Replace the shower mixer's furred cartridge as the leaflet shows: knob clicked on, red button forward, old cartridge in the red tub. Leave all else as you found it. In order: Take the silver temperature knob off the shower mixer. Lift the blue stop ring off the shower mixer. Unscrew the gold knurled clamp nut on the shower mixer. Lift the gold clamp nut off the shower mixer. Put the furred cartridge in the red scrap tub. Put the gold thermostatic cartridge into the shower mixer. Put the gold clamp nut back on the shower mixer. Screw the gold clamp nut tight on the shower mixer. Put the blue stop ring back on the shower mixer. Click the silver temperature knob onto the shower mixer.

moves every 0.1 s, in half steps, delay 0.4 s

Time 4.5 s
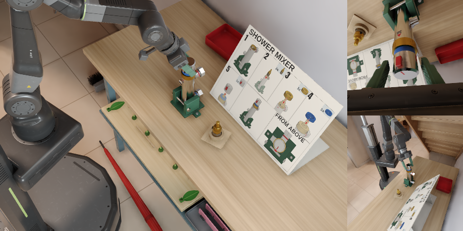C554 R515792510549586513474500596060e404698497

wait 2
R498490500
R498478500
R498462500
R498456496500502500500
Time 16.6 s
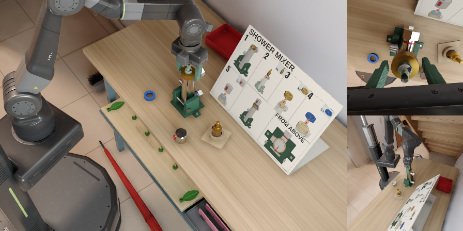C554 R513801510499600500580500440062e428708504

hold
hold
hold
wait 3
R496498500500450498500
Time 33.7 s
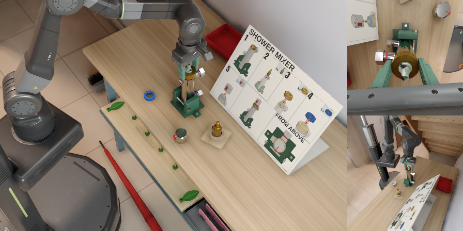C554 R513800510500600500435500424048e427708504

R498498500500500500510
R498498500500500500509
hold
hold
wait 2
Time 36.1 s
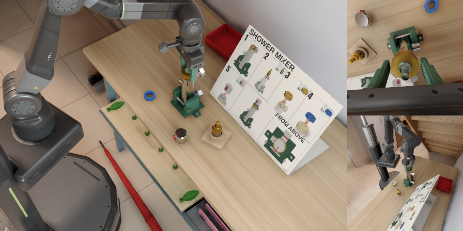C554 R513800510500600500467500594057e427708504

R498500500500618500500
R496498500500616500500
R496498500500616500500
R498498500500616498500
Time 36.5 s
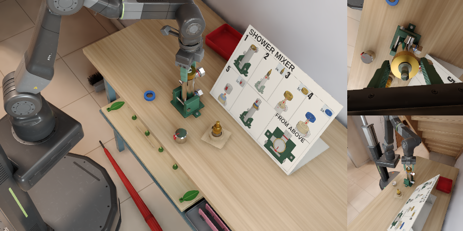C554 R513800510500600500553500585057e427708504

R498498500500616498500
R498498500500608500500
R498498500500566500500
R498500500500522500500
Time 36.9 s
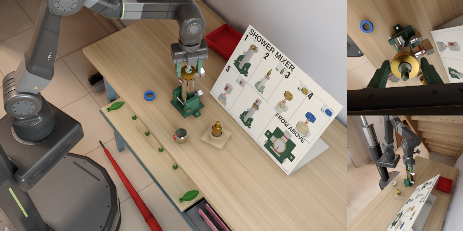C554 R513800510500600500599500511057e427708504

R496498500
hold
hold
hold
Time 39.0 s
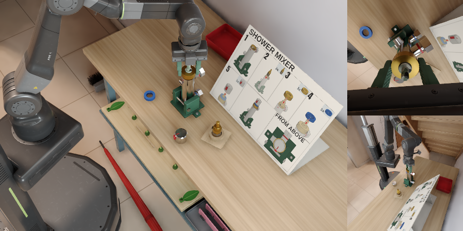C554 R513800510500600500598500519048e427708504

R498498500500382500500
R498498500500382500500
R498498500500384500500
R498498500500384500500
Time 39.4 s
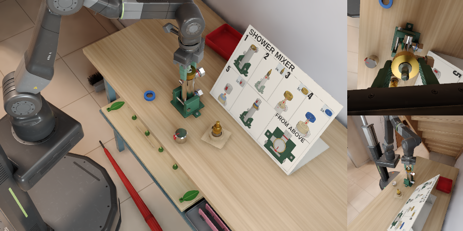C554 R513800510500600500547500588048e427708504

R498498500500384500500
R498498500500384500500
R498498502500384500500
R498498502500384500500
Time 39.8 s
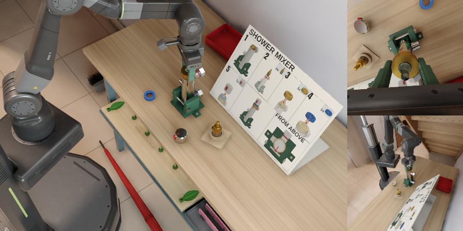C554 R513800510500600500460500592048e427708504

R498498502500382500500
R498496502500382500500
R498496502500384500500
R498494500500384500500
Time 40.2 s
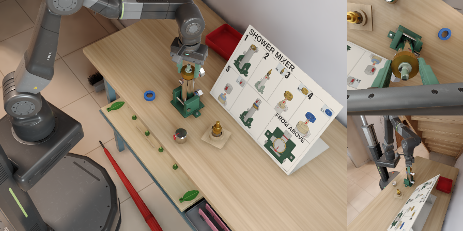C554 R513800510500600500403500526048e427708504

R498494500500392500500
R496494500500434500500
R496496500500478500500
hold
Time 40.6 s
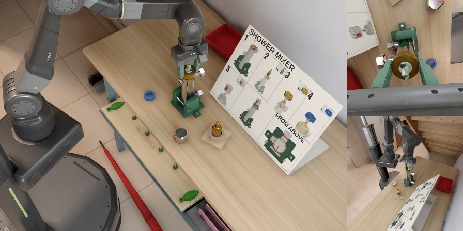C554 R513800510500600500420500440048e427708504

hold
R498486500
R498468500
R498446500
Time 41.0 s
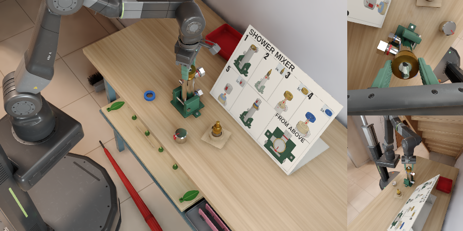C554 R513799510500600500460500408048e427708504

R490436497500504500500
R462450490500524500500
R433478480500548500500
R419514476500566500500
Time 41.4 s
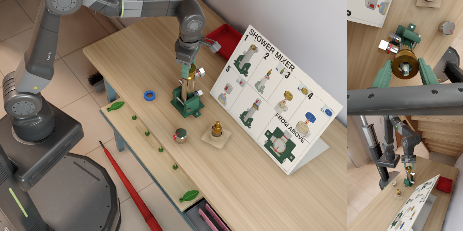C554 R513796510500600500460500408048e426707503

R423546474500578500500
R435564475500584500500
R447570477500586500500
R461572480500586500500
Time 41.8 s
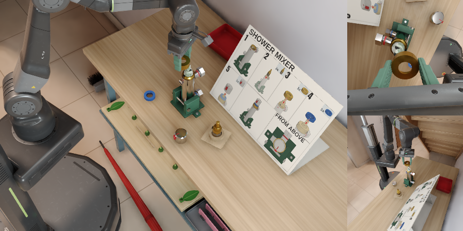C554 R506786508500600500444500417048e417703501

R471576480500586502500
R481582483500586502500
R491586485500584500500
R499592486500584500500
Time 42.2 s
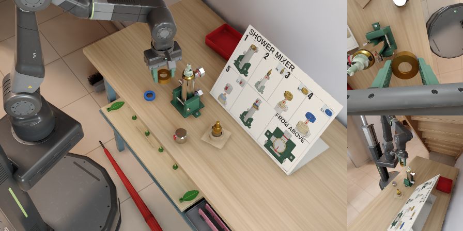C554 R491799502500600500406500467048e408700498

R507594488500582500500
R508592492500564500500
R506582496498542498500
R502554498498522498500
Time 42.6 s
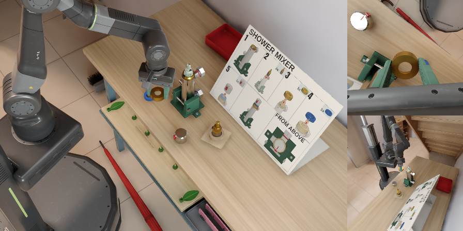C554 R487818498499600500405499532048e415702499

R498526500
R498510500
hold
hold
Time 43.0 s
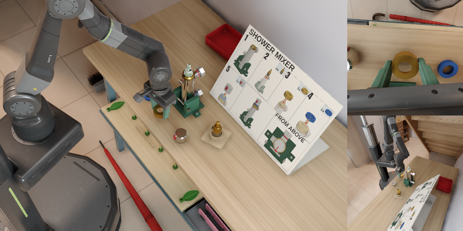C554 R489839496499600500432499573048e430709501

R498498500
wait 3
R498498500500500500510
hold
hold
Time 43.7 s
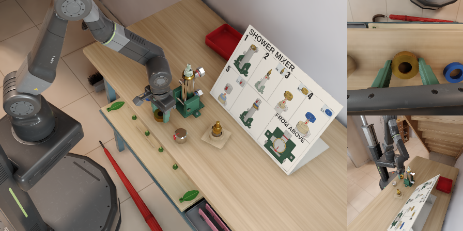C554 R489842496500600500434500575048e433711501

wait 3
R500478502502502496500
R502454502502506492500
R508426506503514484503
R517408511507520476500
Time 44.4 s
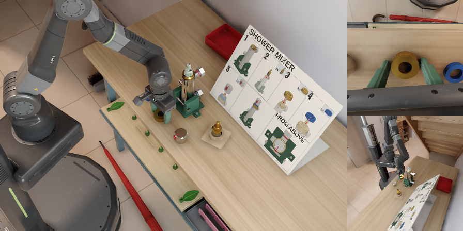C554 R489842496500600500434500575058e433711501

R525396515512524471500
R531390520514528469500
R537390524516528467500
R543392528518526467500
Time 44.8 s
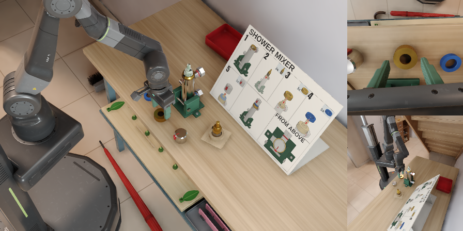C554 R491833497507600501438503579058e424706500

R548396531520524469500
R552404533520522471500
R554444531515514479500
R551484527511508487500
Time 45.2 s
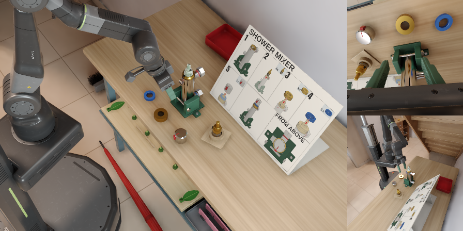C554 R498809501531595508457507590061e405698497

R535510516
R516518507
R504512502500500498500
hold
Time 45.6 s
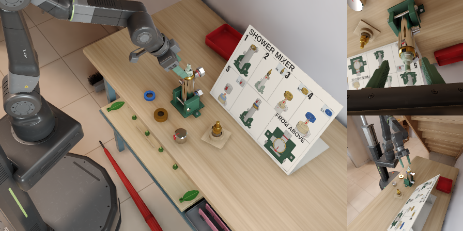C554 R509790508551585513472501596061e398697496

hold
hold
R498500500500500500460
R498500500500500500460
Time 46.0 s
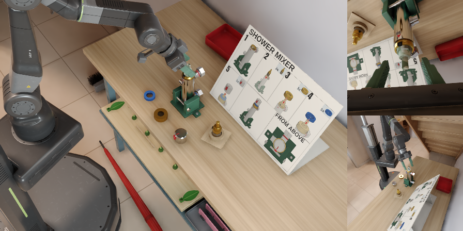C554 R515793510554583514474500597061e403698497

R498498500500500500460
hold
R498498500500500500460
R498500500500500500469
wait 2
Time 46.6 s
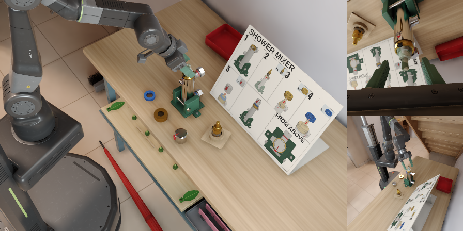C554 R514793510554583514474500597052e403698497

hold
hold
hold
hold
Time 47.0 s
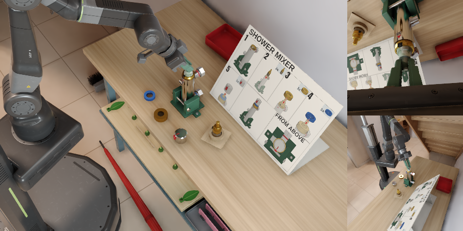C554 R514793510554583514474500597011e403698497

R498484502
R498466502
R498444500
R500430504500498498500
R514438533500494498500
R535458566500490500500
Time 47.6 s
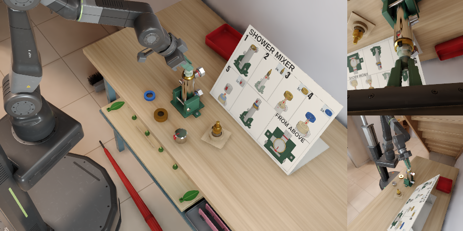C554 R514791510554583514474500597011e402698497

R549490589500486500500
R553514599500486500500
R553528601500486500500
R553532599500486498500
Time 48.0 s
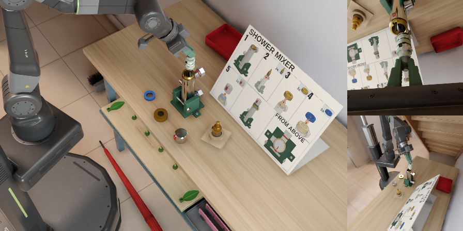C554 R517778515554583516471500596011e398697496

R553536597502488498500
R553540597502488498500
R551544597500488498500
R549546595500490500500
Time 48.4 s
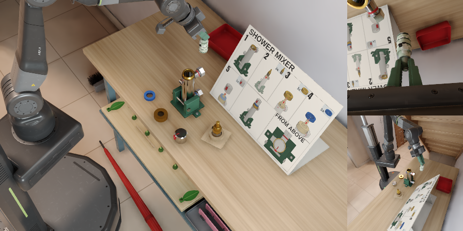C554 R529782537551584521461500592011e412701505

R549550591502490500500
R549554589502492498500
R546558584500492498500
R540562576500492498500
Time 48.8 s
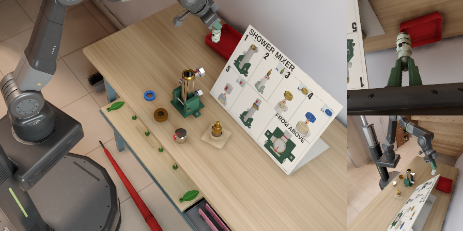C554 R541791559549583525453500588011e427710516

R529560554
R514550531
R505526512
hold
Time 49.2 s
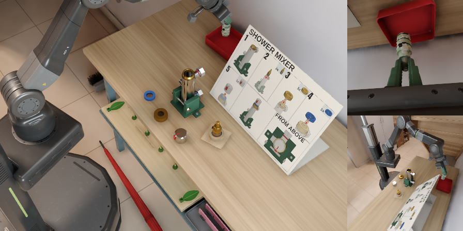C554 R552804578547584528448500585011e441724529

hold
hold
hold
hold
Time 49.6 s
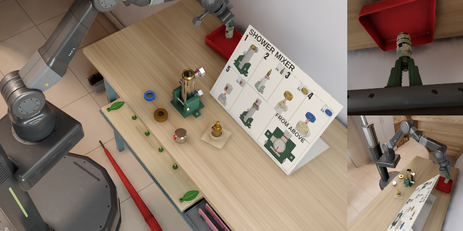C554 R556814584547583529447500585011e447733535

R496518500
R496538500
R498548500
R498542498
R496532498
R496518500
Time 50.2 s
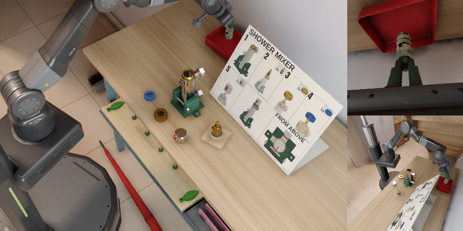C554 R556817584547583529447500585011e447733535

R498506500
hold
hold
R498500500500498500510
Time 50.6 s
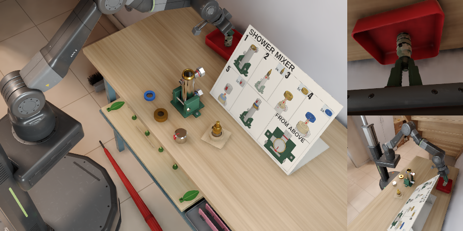C554 R556826584547583529447500585011e449737536

R498500500500498500509
hold
hold
hold
hold
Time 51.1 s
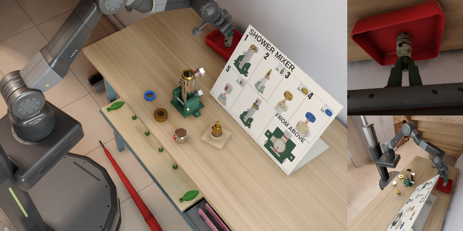C554 R556826584547583530446500584011e450737536

hold
hold
R494474494500502500516
R489450485498502502500
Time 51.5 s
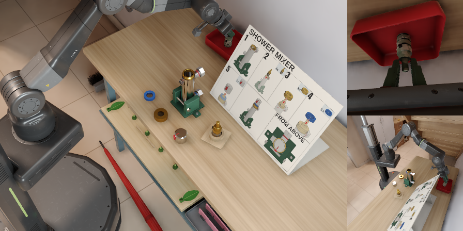C554 R556826584547583530446500584020e450737536

R478434463496502506500
R467430438495506510500
R460434418493508512500
R457444404491510514500
R457456394491512516500
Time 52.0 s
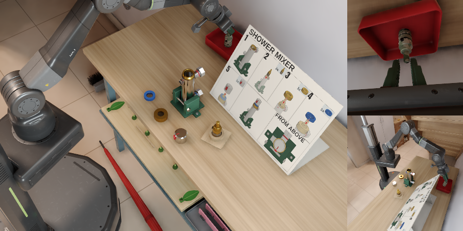C554 R554819582546584529447500585020e448734535

R460464390491514518500
R462472388491514518500
R466476384493516518500
R468480380493518520500
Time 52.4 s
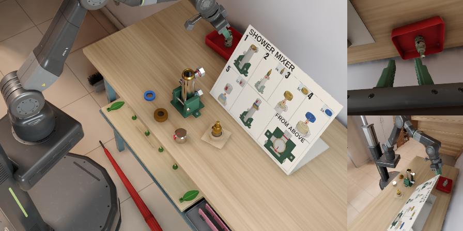C554 R546806563540589521453500588036e441722525

R472484380491518520500
R478490381493520520500
R482496379495520518500
R486502377495520518500
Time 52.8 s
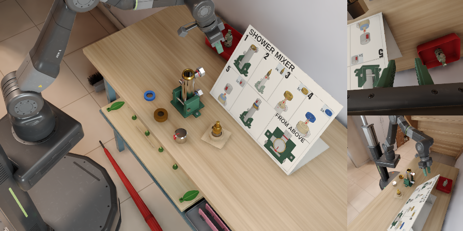C554 R539800537530595513464499593036e435715514

R492506379495522518500
R500514382495522518500
R504526386497522518500
R509546398497520516500
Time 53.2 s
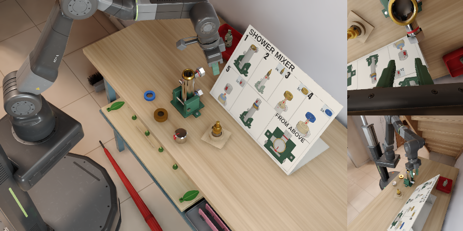C554 R535798510517598505478499598036e435713505

R512560417497516512500
R509564448
R503556476500504502500
R498530494
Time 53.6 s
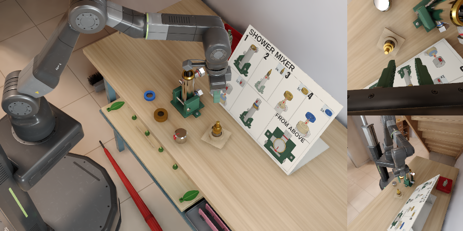C554 R535803485504600501495499600036e443717496

R498508498
hold
hold
R498514500
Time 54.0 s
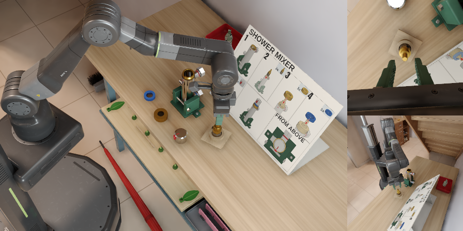C554 R537817475499600500501500600036e452724491

R498528502
R498534502
R498530502
R500524500
R498516500
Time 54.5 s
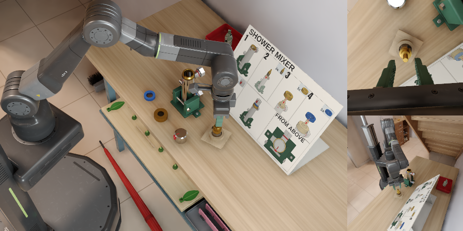C554 R537818475500600500501500600036e453725491

hold
R498500500
hold
hold
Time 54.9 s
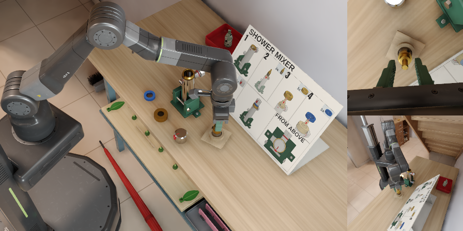C554 R538825475500600500501500600036e455728491

R498498500500500500464
hold
hold
hold
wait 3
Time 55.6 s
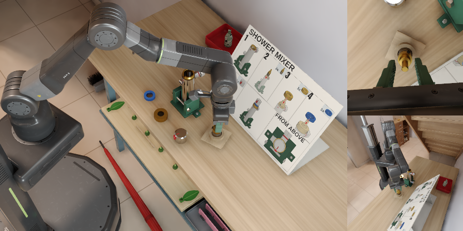C554 R538826475500600500501500600036e455728491

hold
R496490500
R496480500
R498468500
R498456502500498500500
R494444506500490500500
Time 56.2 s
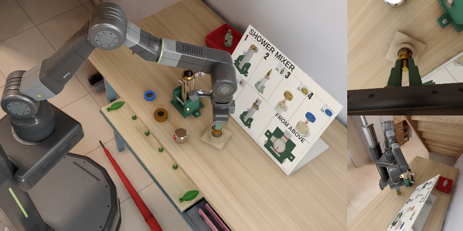C554 R538826475500600500501500600011e455728491

R487434515500480498500
R474422533500464498500
R463410548500448500500
R457410558500438502500
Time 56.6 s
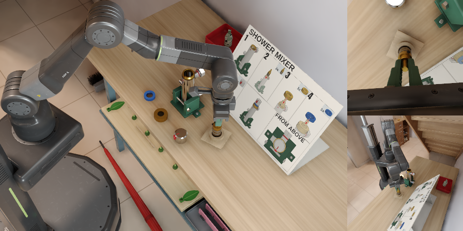C554 R538820475500600500500500600011e453726491

R455416564500432502500
R450420568500428500500
R448424571500428500500
R446434573500432500500
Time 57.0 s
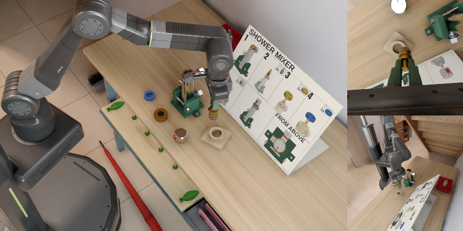C554 R533803482500600500473500596011e444718494

R446450573500440502500
R459482556500458502500
R474512535500476500500
R487518515502490500500
